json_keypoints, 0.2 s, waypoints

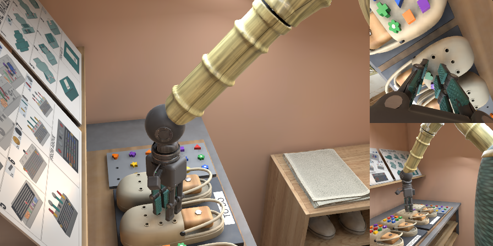R 743 -140 122, 0 0 -100, 83 -55 0, 25. Camera 657 692 870, 4 -85 -52, -100 -5 0
{"arm": {"points": [742.8, -139.9, 241.8, 723.8, -127.4, 121.8, 761.4, -152.3, 121.7]}}

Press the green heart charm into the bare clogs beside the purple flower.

{"arm": {"points": [742.7, -140.2, 247.4, 723.7, -127.4, 127.5, 761.3, -152.2, 127.3]}}
